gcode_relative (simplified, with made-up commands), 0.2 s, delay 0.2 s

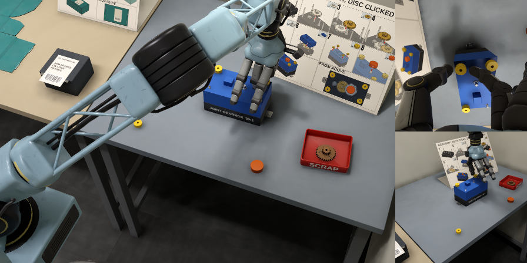R 748 -383 119, 0 -1 -100, -99 17 0, 33, tips 0 -29 176, 30 125 157, 0 27 178, -30 125 157. Base. Camera -259 -683 1291, 52 28 -80, 39 -92 -6

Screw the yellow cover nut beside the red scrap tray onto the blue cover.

G91 G1 X0.0 Y0.0 Z0.0 A0.0 B0.0 C0.0 S18.4
M100 (middle) 0.0 -3.0 -3.0
